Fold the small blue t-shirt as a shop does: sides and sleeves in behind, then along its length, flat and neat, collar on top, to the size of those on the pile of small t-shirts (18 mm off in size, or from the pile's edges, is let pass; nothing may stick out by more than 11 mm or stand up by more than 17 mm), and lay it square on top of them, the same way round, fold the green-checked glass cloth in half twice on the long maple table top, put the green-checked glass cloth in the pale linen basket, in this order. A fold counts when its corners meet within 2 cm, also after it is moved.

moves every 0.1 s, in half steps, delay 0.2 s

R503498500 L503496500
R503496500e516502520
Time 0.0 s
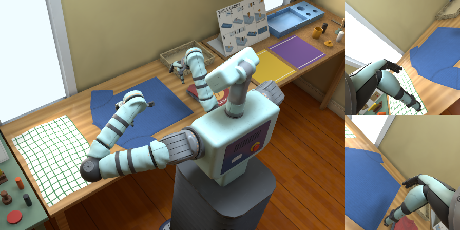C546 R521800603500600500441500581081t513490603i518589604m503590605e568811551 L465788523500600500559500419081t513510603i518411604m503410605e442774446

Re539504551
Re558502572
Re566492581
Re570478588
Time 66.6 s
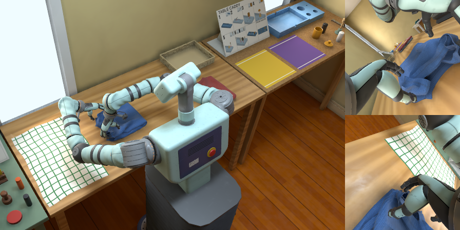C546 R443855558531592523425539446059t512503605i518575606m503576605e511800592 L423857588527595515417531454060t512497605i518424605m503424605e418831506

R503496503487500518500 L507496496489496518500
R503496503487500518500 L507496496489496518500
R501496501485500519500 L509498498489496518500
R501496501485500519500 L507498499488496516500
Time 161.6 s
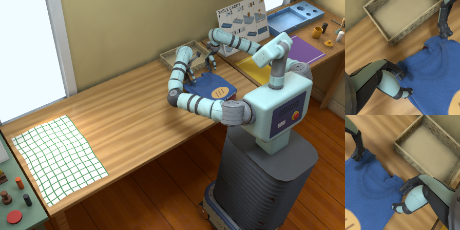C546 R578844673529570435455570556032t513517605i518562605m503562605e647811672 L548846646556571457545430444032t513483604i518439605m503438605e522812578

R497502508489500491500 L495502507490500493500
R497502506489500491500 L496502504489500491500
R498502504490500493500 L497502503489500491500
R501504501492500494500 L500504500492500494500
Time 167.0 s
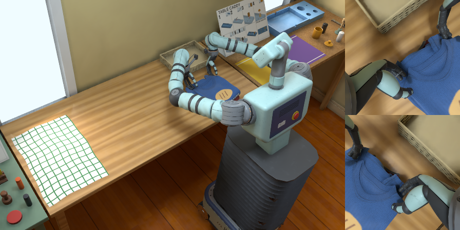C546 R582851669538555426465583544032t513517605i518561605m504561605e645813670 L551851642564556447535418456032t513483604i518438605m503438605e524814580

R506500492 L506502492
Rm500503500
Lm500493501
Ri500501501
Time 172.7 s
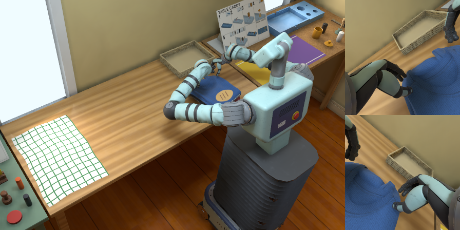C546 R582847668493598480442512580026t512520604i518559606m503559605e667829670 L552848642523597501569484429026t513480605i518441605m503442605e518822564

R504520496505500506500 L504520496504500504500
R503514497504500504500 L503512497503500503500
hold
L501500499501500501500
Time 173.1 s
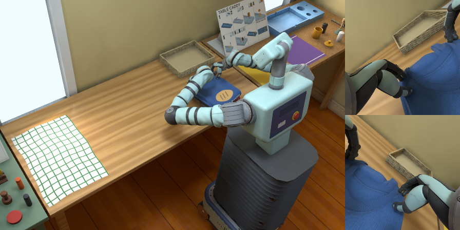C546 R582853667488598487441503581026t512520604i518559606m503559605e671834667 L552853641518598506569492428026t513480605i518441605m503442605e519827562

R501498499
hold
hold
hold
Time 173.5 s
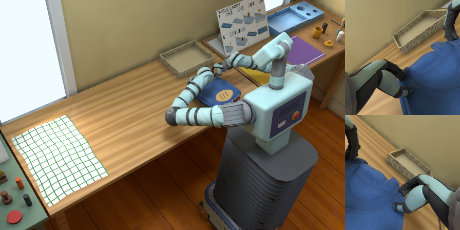C546 R582854667487598488441502581026t512520604i518559606m503559605e671835667 L553854641517598507569493428026t513480605i518441605m503442605e519828561

R500498500
hold
hold
Rt501500500
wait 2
R502498496t500505500i500494500m500495500 L504498496t500494500i500505500m500505500
R503498494 L506496495
R505496493i500494500m500494500 L505496493i500505500m500506500
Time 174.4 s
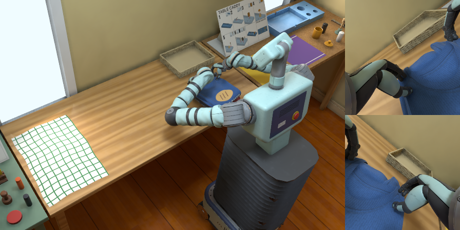C546 R582854667487598488441502581026t513520604i518559606m503559605e671835667 L553854641517598507569493428026t513480605i518441605m503442605e519828561

R506496495t500504500i500494500m500494500 L505496493t500495500i500505500m500506500
R506496495t500504500i500494500m500494500 L506498495t500495500i500505500m500506500
R505496493t500504500i500493500m500494500 L506498495t500495500i500505500m500506500
R505498493t500505500i500493499m500494499 L506496495t500495500i500505500m500506500
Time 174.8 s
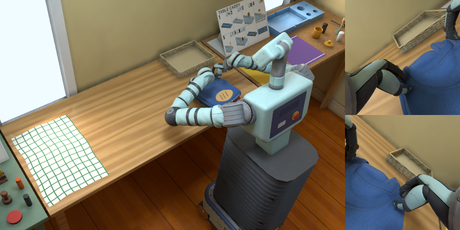C546 R583854666487598488441502581015t513525604i518552606m503553606e672835667 L553854640517598507569493428014t513474605i518447605m503448606e519828561

R505498493t500505500i500493499m500494499 L506496495t500494500i500505500m500506500
R505496493t500505500i500493499m500494500 L506496495t500494500i500506500m500506500
R503496494t500505500i500494499m500495500 L505498493t500494499i500506499m500507499
R502498496t500506500i500494499m500494500 Lt500494499i500506499
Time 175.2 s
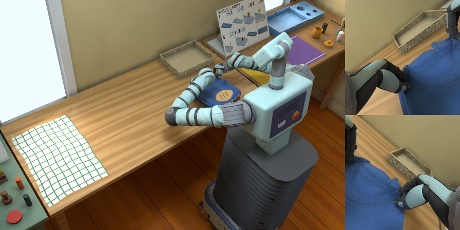C546 R584854665487598488441502581004t513529605i518545606m503546605e672835667 L554854639517598507569493428002t513468605i518453606m503455606e519828561

Rt500508499 Lt500494499i500506498
Rt500507498i499496498m500497498 L501496499
Rt501513496i498492497m501496497 Lt500493498m501503499
Rt501517493i498488495m501494496 Lt501488495i499507497m501505497
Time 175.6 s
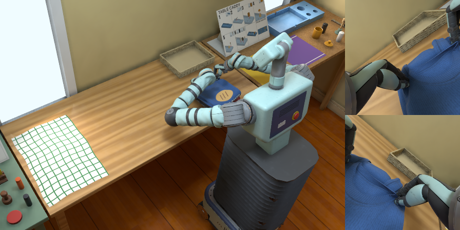C546 R584854665487598488441502581000t513530606i519542606m503541607e672836667 L555854638517598507569493428000t513465605i518457606m503460606e519828560

Rt502519493i498487495m501493497 Lt502484493i498510496m501506497
hold
hold
Ri494491496
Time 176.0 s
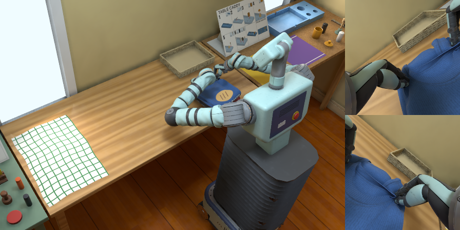C546 R584854665487598488441502581000t513532605i522540605m503541606e672836667 L555854638517598507569493428000t512462604i518457606m504462605e519828561

hold
hold
Ri500488495
hold
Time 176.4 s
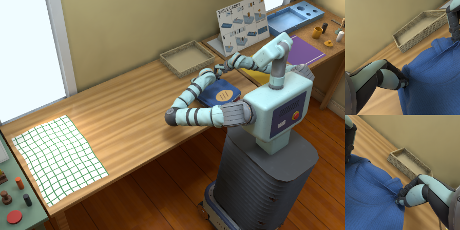C546 R584854665487598488441502581000t511531605i515541605m503541606e672836667 L555854638517598507569493428000t513462604i517456606m504463605e519828561

hold
Rt502519493
R501496499i497490495 L501496499499500499500
R501494499497500497500 L500494500496500496500
R500490500492500494500 L500492500495500494500
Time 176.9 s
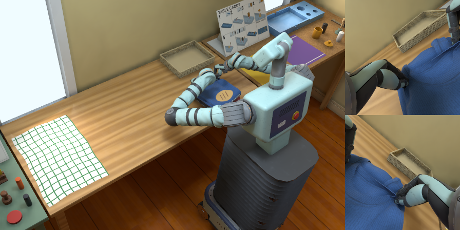C546 R584854665487598488441502581000t513531606i520540605m504541606e672836667 L555854638517598507569493428000t513462604i517456606m504463605e519828561

R499488501486500491500 L500490500491500490500
R499486501484500488500 L499488501488500487500
R499486501482500487500 L497486503488500487500
R497486503482500487500 L497488503486500488500
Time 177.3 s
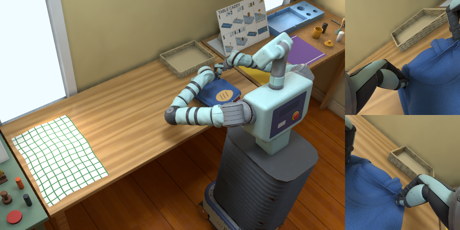C546 R584853665491598482441510580000t510531605i515541605m503541606e670833668 L555853639522597502569486429000t513462604i517456606m504463605e519826562

R497486503482500487500 L499490501485500487500
R499488501482500487500 L499490501486500485500
R499490501482500487500 L497490503486500485500
R498490504482500487500 L497490503484500485500
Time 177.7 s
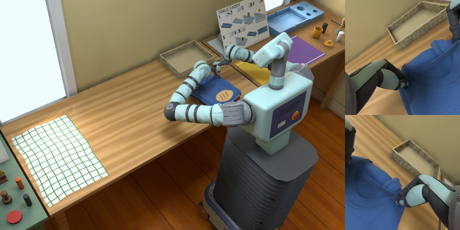C546 R583850665501595468443527578000t510531605i515541605m503541606e666828670 L554851639532594492567471431000t513462604i517456606m504463605e518822564

R497490503482500487500e476484503 L499492501484500485500
R497492503482500487500e476486500 L499492501486500485500
R499492501484500488500e477482502 L497494503486500485500
R499492501486500488500e480484502 L497494503488500487500
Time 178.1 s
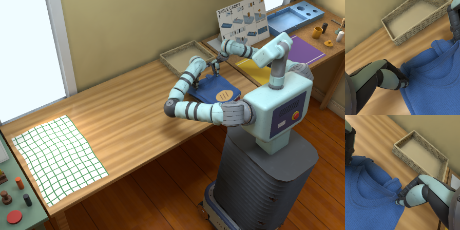C546 R583848666511589455447543573000t510531605i515541605m503541606e662823672 L554850640542588481562456436000t513462604i517456606m504463605e518819567

R499494501489500491500 L500496500491500490500t500497499i500505498m499497499
R500496500492500494500 L500496500495500494500m499497500
L501496499497500497500t500500499i500502499m499496500
Lt500499499i500503499
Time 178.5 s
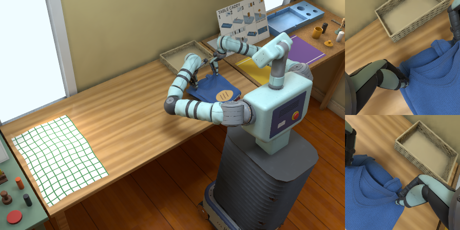C546 R582847666518582446451556567000t510531605i515541605m503541606e658819673 L553849640551582473558444440000t513462604i518456606m504462605e518817569

L501496499i500504499m500498501
Lt500498499
hold
R500498500499502499500 L500498500
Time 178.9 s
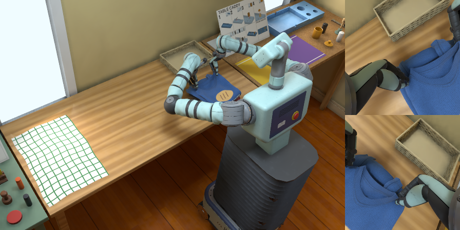C546 R582847666519581444452557566000t510531605i515541605m503541606e658819673 L553849640552580471557442441000t513462604i519455606m503460604e518816570

R500498503497500497500 L499498501497502500500
R498496504496500498500 L497498503494502497500
R496496504494500497500 L496498504496500496500
R496498504496500496500 L494496505496500496500
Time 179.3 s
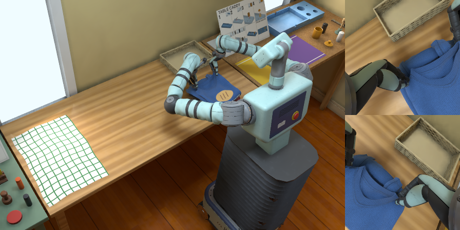C546 R582847666520580443453559566000t510531605i515541605m503541606e657818673 L553849641552580470556442441000t513463604i519456606m504460604e518816570

R497498506496500496500 L494496505496502496500
R497498506494500497500 L496498504496502496500
R497498506494500497500 L496498504496502496500t499498499i499503499
R497496506496500496500 L494498505496502496500
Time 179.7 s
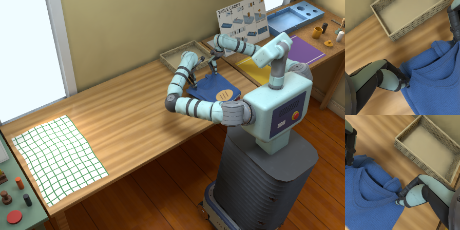C546 R581847668522577440454563563000t510531605i515541605m503541606e655817673 L552849642555577467554438443000t513463604i519456606m504460604e519815572

R496496504496500496500 L494498505496500496500
R496498504494500497500 L496496504496500496500i500503499
R497498506494500497500 L496496504496502496500
R497496506496500496500 L496498504494502497500
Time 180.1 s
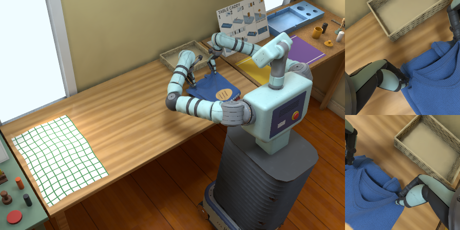C546 R580847669525574437456566561000t510531605i515541605m503541606e652816672 L550849643557574464551434445000t513463603i518456606m504460605e520815574

R496498504497500497500 L496498504494500497500t499499499m499499500
R497498503497500500500 L497498503497500497500
R500496500499500499500 L499498501
R501496499 L500496500
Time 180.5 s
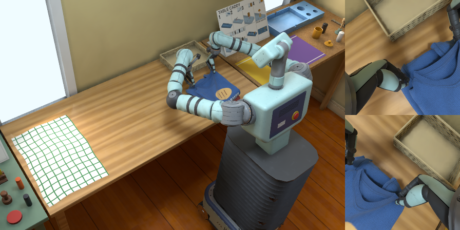C546 R579848671527571434458570558000t510531605i515541605m503541606e650814672 L549849645559570460548430447000t513463603i519456606m503460604e521814576

L501496499500500500500m500499501
hold
hold
hold
hold
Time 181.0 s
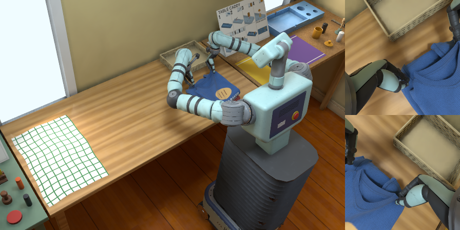C546 R579848671527570434459571558000t510531605i515541605m503541606e649814671 L549849645560570460547429448000t512463603i519456606m503460605e521814577

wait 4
L501494499t499500500i500501500m500498501
L501494501499500499500t499508501i500493501m499492501e508504509
L501492504499502499500t499517501i501485501m500482502e511504512
L501492504499502499500t499519501i500486500m500483501
L503490506497500497500t500514500i499486499m501487499
L503490506499500496500i499492498m501494499
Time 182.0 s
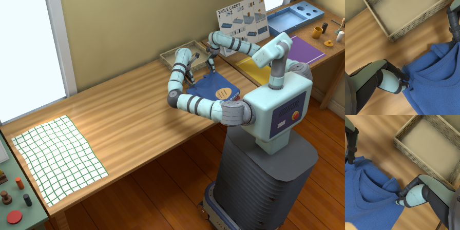C546 R579848671527570434459570558000t510531605i515541605m503541606e649814671 L549848646560569459546428448005t512470604i519451607m502452606e522814578

L501492507499502496500t501502500i499496499
L502494509497502497500
L504496507496502496500
L505496506497502494500t501499500i499501500
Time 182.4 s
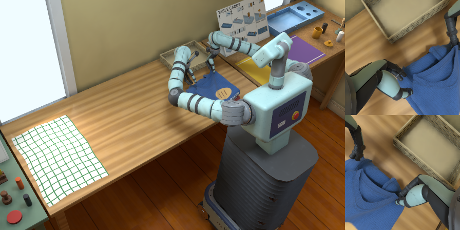C546 R579848671527570434459571558000t510531605i515541605m503541606e649814671 L549847647561566457544426449031t512483604i518439606m503440605e523813580

L507498505
L507500502499500499500
L507506502
L508512503
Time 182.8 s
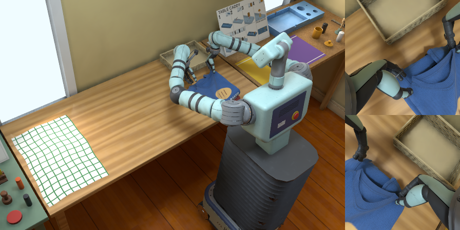C546 R579848671527570434459571558000t510531605i515541605m503541606e649814671 L550847649563563455541424450030t513482604i518439606m504440605e525812583

L507514502
L506510497
L507504493
L509500489
